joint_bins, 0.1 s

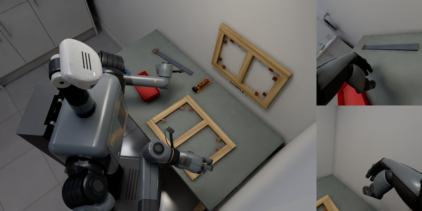R joints 35 46 -80 137 -24 -100 122, 445 -38 293, 52 25 -82, 80 -47 37, 25, tips 17 26 123, 25 67 124, 6 68 124, -13 40 67. L joints -35 26 5 114 -7 -92 107, 231 530 63, -1 -2 -100, 32 -95 1, 24, tips 17 -27 123, 25 -68 125, 6 -67 124, -13 -40 66. Torso joints 787. Base. Camera 333 -320 1226, -9 48 -87, 99 10 -5

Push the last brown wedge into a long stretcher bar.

128 128 128 128 128 128 128 67 128 128 128 128 128 128 128 128 128 128 128 128 132 130 138 117 135 128 128 66 128 128 128 128 128 128 128 128 128 128 128 128 128 128 128 128
